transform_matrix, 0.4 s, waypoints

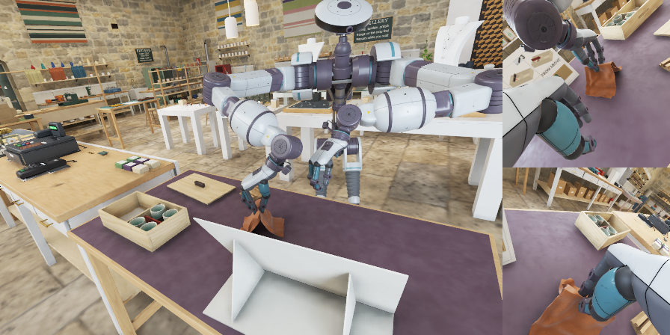R 707 -325 926, 1 -2 -100, 10 -99 2, 0, tips 20 42 154, 30 61 154, 7 64 155. L 589 -98 972, 0 0 -100, -77 64 0, 26, tips 21 -35 153, 30 -81 155, 6 -81 154. Base. Camera 1463 -105 1421, -88 -26 -39, -24 97 -11
right matrix: 0.995 0.103 0.005 0.707 0.103 -0.995 -0.016 -0.325 0.003 0.016 -1.000 0.926; gripper: 0.000; thumb: 0.020 0.042 0.154; index: 0.030 0.061 0.154; middle: 0.007 0.064 0.155
left matrix: -0.640 -0.768 0.000 0.589 -0.768 0.640 -0.005 -0.098 0.003 -0.003 -1.000 0.972; gripper: 0.026; thumb: 0.021 -0.035 0.153; index: 0.030 -0.081 0.155; middle: 0.006 -0.081 0.154
base: 0.000 0.000 0.000

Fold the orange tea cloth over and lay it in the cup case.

right matrix: 0.989 0.150 0.001 0.707 0.150 -0.988 0.019 -0.322 0.004 -0.019 -1.000 0.991; thumb: 0.024 0.073 0.143; index: 0.029 0.043 0.146; middle: 0.006 0.055 0.150
left matrix: -0.640 -0.768 0.001 0.589 -0.768 0.640 -0.005 -0.098 0.003 -0.004 -1.000 0.972; middle: 0.006 -0.082 0.154
